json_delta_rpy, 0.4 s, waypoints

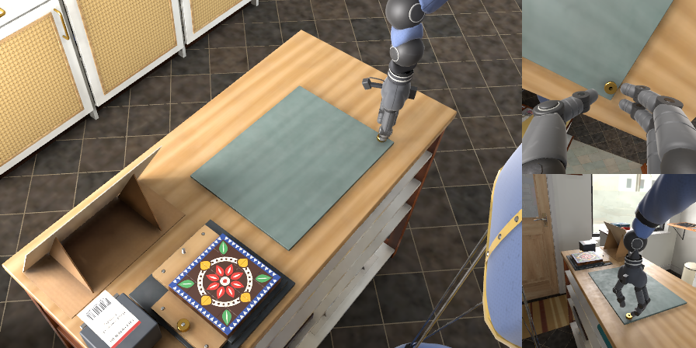R 388 -479 67, 1 0 -100, 4 -100 0, 37, tips 0 -30 177, 15 29 178, -15 29 178. Base. Camera 396 609 1189, 18 -58 -79, -95 -31 1

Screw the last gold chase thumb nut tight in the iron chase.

{"arm": {"position": {"x": 1.6, "y": -1.0, "z": -20.4}, "thumb": {"thumb_x": 0.0, "thumb_y": -0.3, "thumb_z": 0.7}, "index": {"index_x": 0.0, "index_y": 0.2, "index_z": 0.8}, "middle": {"middle_x": 0.0, "middle_y": -0.1, "middle_z": 0.1}}, "base": {"forward": 0.1, "left": 0.0, "turn_left": 0.0}}
